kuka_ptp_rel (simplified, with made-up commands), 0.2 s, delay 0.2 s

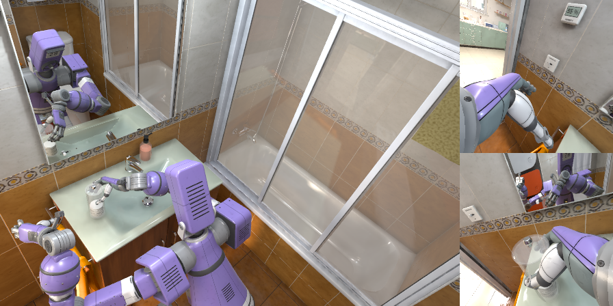R joints 108 2 -52 98 37 -82 99, 558 196 1067, 9 76 -65, 99 -12 -1, 62, tips 15 9 124, 21 84 126, 4 88 125, -13 84 121. L joints 76 67 16 116 57 -100 88, 499 431 1159, 68 -39 -62, -50 -87 0, 96, tips 15 12 123, 21 -106 124, 4 -106 125, -13 -107 122. Torso joints 314. Camera -294 523 2209, 41 -62 -67, -70 -69 20

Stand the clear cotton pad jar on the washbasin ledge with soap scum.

R: PTP_REL {A1 0.91, A2 0.67, A3 -4.18, A4 -1.13, A5 0.40, A6 3.45, A7 2.78}
R: GRIP(47.0)
L: PTP_REL {A1 -0.34, A2 -0.12, A3 0.27, A4 0.05, A5 -0.09, A6 0.03, A7 -0.09}
SET_torso({t1 0.8})
